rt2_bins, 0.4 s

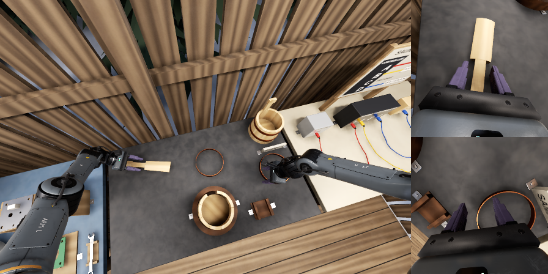R 377 -311 865, 3 21 -98, 98 -18 0, 60. L 447 369 821, -5 -77 -64, -100 6 0, 50. Base. Head 0 66. Camera 219 0 1707, 41 0 -91, 0 -100 0

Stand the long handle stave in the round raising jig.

0 128 128 128 128 128 128 94 127 128 127 129 128 128 228 128 128 128 128 128
